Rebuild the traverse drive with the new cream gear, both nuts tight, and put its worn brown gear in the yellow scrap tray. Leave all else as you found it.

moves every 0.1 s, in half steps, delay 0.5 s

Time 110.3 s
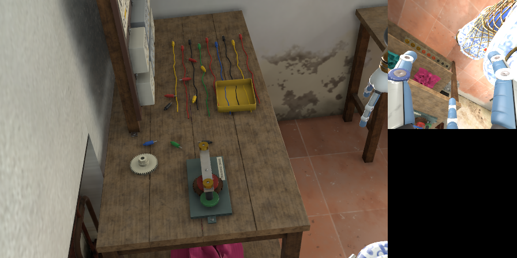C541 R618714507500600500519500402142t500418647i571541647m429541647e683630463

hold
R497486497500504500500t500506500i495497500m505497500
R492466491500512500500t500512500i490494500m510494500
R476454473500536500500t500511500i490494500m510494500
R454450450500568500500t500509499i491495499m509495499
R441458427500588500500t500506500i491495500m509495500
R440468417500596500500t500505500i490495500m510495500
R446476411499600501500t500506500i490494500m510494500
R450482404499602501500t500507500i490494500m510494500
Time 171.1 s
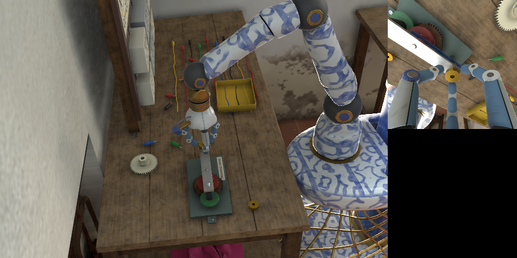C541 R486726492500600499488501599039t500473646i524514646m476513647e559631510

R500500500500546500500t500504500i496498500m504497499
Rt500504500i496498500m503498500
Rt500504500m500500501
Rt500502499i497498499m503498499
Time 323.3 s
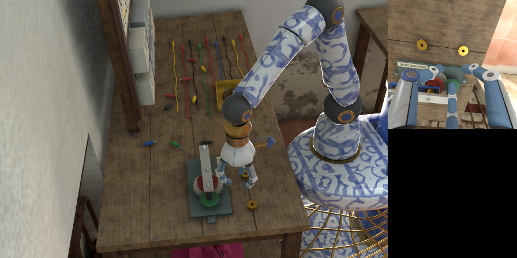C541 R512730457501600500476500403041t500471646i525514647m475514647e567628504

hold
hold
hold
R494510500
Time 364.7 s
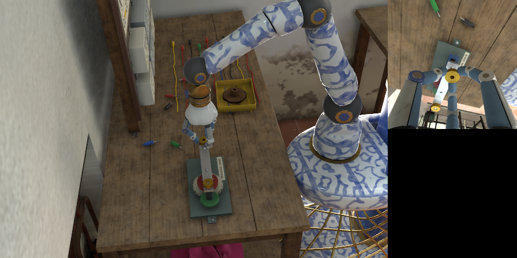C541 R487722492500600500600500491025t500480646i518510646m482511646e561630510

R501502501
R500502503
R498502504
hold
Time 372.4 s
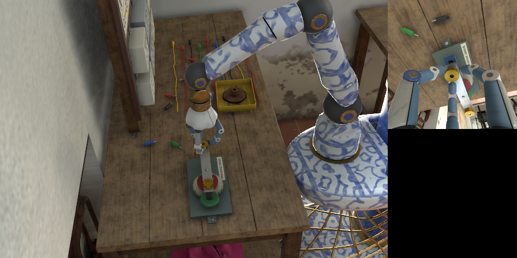C541 R486725492499600500578501437038t500473646i523514646m477514646e560630505

R500500500500500500500t500505498i494497497m506496497
Rt500508496i490494494m510494494
Rt500509496i489494494m511494494
R500498500500528500500t500509496
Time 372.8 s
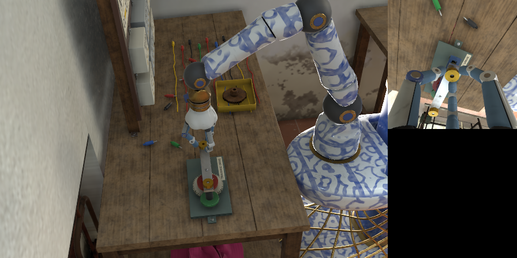C541 R486725492499600501600501497029t500478646i519511646m481511646e560630506

R500498500500574500500i490494495
R500498500499608501500m510492495
R501498499499620501500i489494495
R500498500499622501500
R500498500500622500500t500509496i489495495
R500498500500622500500
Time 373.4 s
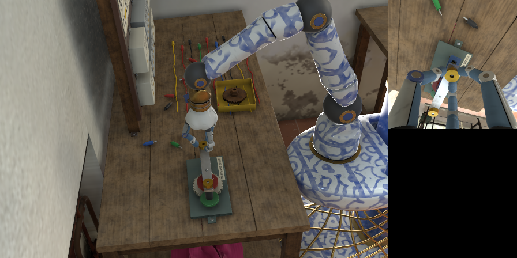C541 R486726492499600501599501490025t500479646i517510645m483511646e560630506

R500498500499622501500
R500498500499622501500
R500498500499622501500
R499498501500622500500i489495495m510491494
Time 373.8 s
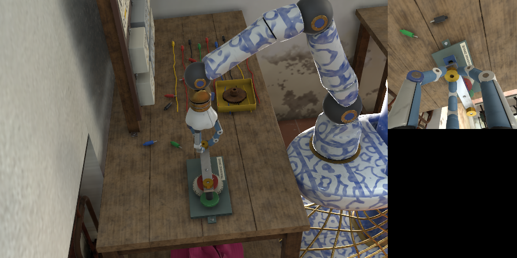C541 R486726492499600500559501419025t500479646i518509645m483511646e561630504

R501498501500624500500
R501498501499622501500
R501498501499622501500
R501498501499622501500
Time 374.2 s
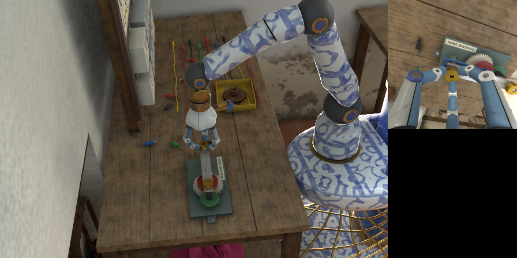C541 R486726492499600500474500403025t500479646i517509646m483511646e561630502

R501498501500622500500
R501498501500622500500e504502480
R501498501499620501500
R503498500500622503500
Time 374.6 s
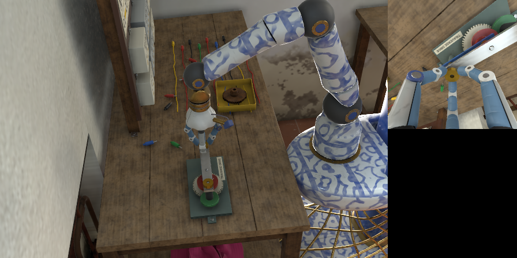C541 R486726492499600501408500460025t500479646i517510646m483511646e561630500

R501498501501624501500
R503498500500620500500
R503498500499620501500i487496495m509491495
R503498500499622501500
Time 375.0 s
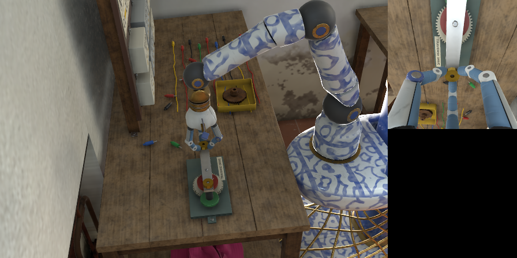C541 R486726492500600500412500547025t500479645i518510646m483511646e561631497

R503498500500622500500
R503498500500622500500
R501498499500622500500
R501498499499620501500t500505498i494498497m505496497
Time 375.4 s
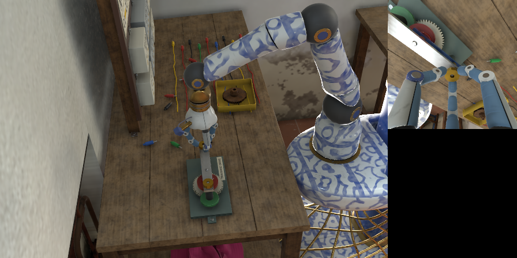C541 R486726492499600501482499598025t500479646i518509646m483510645e562631494

R503498497499622501500t500501500i501500500m501500500e503508465
R501498499500568500500t500499500i501500500m500501500e502512458
R500498500501472499500t500499500i502501500m499501500
R500500500501406499500t500498499i501501500m498501500
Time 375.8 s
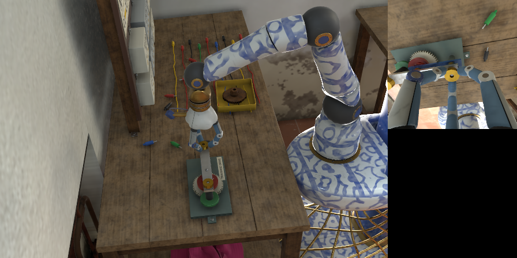C541 R486726492499600501566500575025t500479646i517510646m483510646e562632491

R499500501500382500500t500498500i502501500m497501500
R500500500500378500500t500498500
R499500501501380499500t500500499
R500498500501380499500t500500499i502501500m498501500
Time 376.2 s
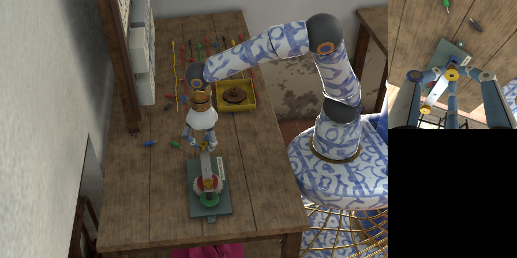C541 R487726492499600500600501510027t500477646i519510646m483511646e562633484

R500498500500380500500t500499500i502502500m498501500
R501500501500378500500t500498501
R500500500501380499500m498501500
R499500499501380499500t500499501m499501501
